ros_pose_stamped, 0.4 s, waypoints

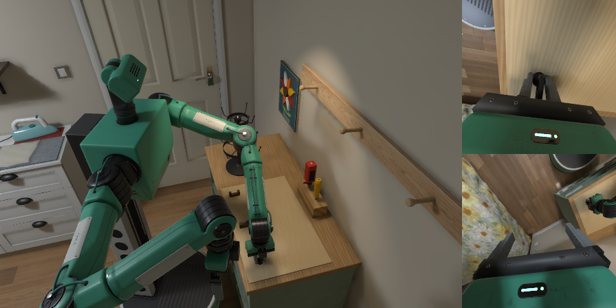R 477 -485 473, 0 -1 -100, 0 100 -1, 110. L 542 -141 22, 0 1 -100, 93 36 0, 25. Base. Camera 603 -915 1195, -15 77 -62, 99 15 -6
right_pose: {position: {x: 0.4769, y: -0.4849, z: 0.4733}, orientation: {x: -0.001, y: 1.000, z: -0.003, w: 0.000}}
right_gripper: {position: 0.1100}
left_pose: {position: {x: 0.5423, y: -0.1407, z: 0.0217}, orientation: {x: -0.565, y: -0.825, z: -0.005, w: 0.003}}
left_gripper: {position: 0.0254}
base: {forward: 0.0000, left: 0.0000, turn_left: 0.000}

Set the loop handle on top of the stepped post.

right_pose: {position: {x: 0.4768, y: -0.4851, z: 0.4733}, orientation: {x: -0.001, y: 1.000, z: -0.003, w: 0.000}}
left_pose: {position: {x: 0.5384, y: -0.1227, z: 0.1488}, orientation: {x: -0.547, y: -0.837, z: -0.001, w: 0.002}}
left_gripper: {position: 0.0000}
base: {forward: 0.0000, left: 0.0001, turn_left: 0.000}
